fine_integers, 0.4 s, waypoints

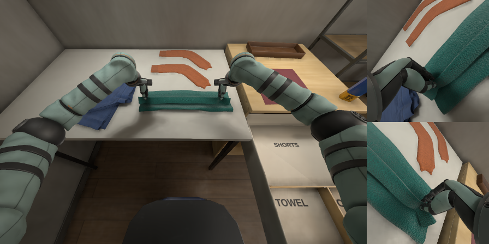R 636 -182 798, -21 0 -98, 98 0 -21, 0, tips 12 29 105, 18 41 105, 2 39 105. L 636 183 799, -21 0 -98, -98 0 21, 0, tips 13 -29 104, 18 -41 105, 4 -41 105. Base. Head 0 42. Camera 214 0 1233, 54 0 -84, 0 -100 0
63641,-18164,79835,-21060,-21135,2217,0,1234,2892,10469,1787,4108,10517,196,3942,10466,63637,18307,79902,21128,-21129,-2244,0,1319,-2927,10441,1827,-4144,10519,399,-4065,10483,0,0,0,-10,7317

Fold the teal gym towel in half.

64147,-18166,79739,-21303,-21362,1774,4118,1250,815,10517,1896,6795,10579,205,6906,10618,64099,18290,79726,21360,-21375,-1815,4059,1296,-869,10412,1788,-6687,10579,341,-6766,10520,1,-2,1,-10,7317
